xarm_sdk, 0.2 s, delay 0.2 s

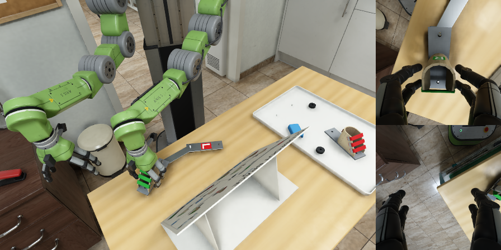R 550 -365 125, 0 0 -100, 0 100 0, 126, tips 18 -74 147, 18 74 147, -18 74 147, -18 -74 147. L 560 -140 47, 0 -1 -100, 55 84 0, 64, tips 18 40 146, 18 -40 146, -18 -40 146, -18 40 146. Base. Camera 988 15 713, -69 0 -72, 11 99 -10
right.set_servo_cartesian([550.0, -365.0, 124.6, 180.0, -0.1, 180.0])
right.set_gripper_position(850)
right.move_thumb(18.4, -73.8, 146.7)
right.move_index(18.4, 73.7, 146.7)
right.move_middle(-18.4, 73.7, 146.7)
right.move_ring(-18.4, -73.7, 146.7)
left.set_servo_cartesian([559.8, -139.6, 46.9, -179.8, 0.4, 146.7])
left.set_gripper_position(434)
left.move_thumb(18.4, 40.4, 146.5)
left.move_index(18.4, -40.0, 146.2)
left.move_middle(-18.4, -39.5, 146.0)
left.move_ring(-18.4, 40.0, 146.3)
base.move(0.0, 0.0, 0.0)

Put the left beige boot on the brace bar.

right.set_servo_cartesian([550.0, -365.0, 124.7, 180.0, -0.1, 180.0])
left.set_servo_cartesian([549.4, -108.3, 103.9, -179.3, 0.4, 149.2])
left.set_gripper_position(443)
left.move_thumb(18.4, 40.9, 146.5)
left.move_index(18.4, -40.9, 146.2)
left.move_middle(-18.4, -41.3, 146.1)
left.move_ring(-18.4, 40.4, 146.3)
